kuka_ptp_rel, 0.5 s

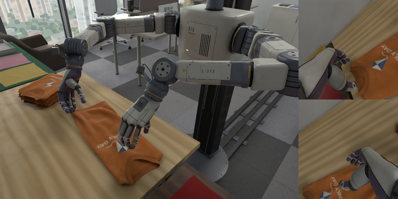R joints 87 39 -88 80 -96 60 -75, 686 -127 942, 4 76 -65, 62 -53 -58, 62, tips 15 8 125, 21 85 125, 4 86 125, -13 86 122, -28 88 110. L joints 98 42 -101 103 61 -65 67, 612 148 937, 0 0 -100, -100 5 0, 63, tips 15 -8 124, 21 -86 125, 4 -86 125, -13 -86 122, -28 -87 110. Torso joints 633. Base. Camera 897 537 1387, -55 -63 -55, -75 66 0

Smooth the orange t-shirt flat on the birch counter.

R: PTP_REL {A1 -0.85, A2 -3.74, A3 0.59, A4 -5.28, A5 6.28, A6 1.27, A7 37.51}
R: GRIP(62.9)
L: PTP_REL {A1 -0.28, A2 -0.05, A3 -0.14, A4 -0.01, A5 -0.35, A6 0.19, A7 0.21}
L: GRIP(63.2)
SET_torso({t1 3.0})
